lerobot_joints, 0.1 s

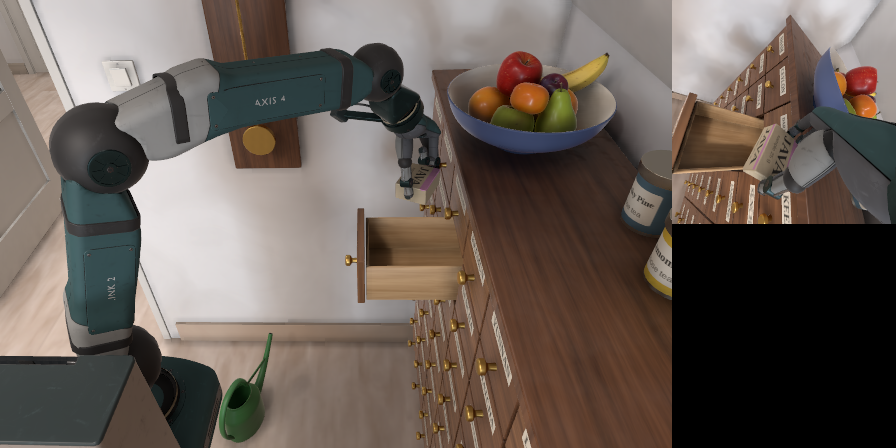R joints 57 8 88 50 -24, 351 -455 272, -22 -12 -97, 78 -61 -10, 46, tips 15 6 125, 15 88 127, 7 45 63. Torso joints 570. Camera -342 -355 752, 77 6 -64, 4 -100 -4
{"j1.pos": 57.3, "j2.pos": 8.3, "j3.pos": 88.0, "j4.pos": 50.3, "j5.pos": -24.5, "grip.pos": 48, "thumb_x.pos": 15.3, "thumb_y.pos": 5.8, "thumb_z.pos": 125.4, "index_x.pos": 15.4, "index_y.pos": 88.0, "index_z.pos": 126.6, "middle_x.pos": 6.7, "middle_y.pos": 44.8, "middle_z.pos": 62.6, "t1.pos": 570.1}

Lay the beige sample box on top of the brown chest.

{"j1.pos": 62.0, "j2.pos": 11.3, "j3.pos": 79.2, "j4.pos": 56.0, "j5.pos": -24.6, "grip.pos": 31, "thumb_x.pos": 15.3, "thumb_y.pos": 16.9, "thumb_z.pos": 125.4, "index_x.pos": 16.0, "index_y.pos": 75.5, "index_z.pos": 126.6, "middle_x.pos": 6.7, "middle_y.pos": 44.9, "middle_z.pos": 62.6, "t1.pos": 570.1}
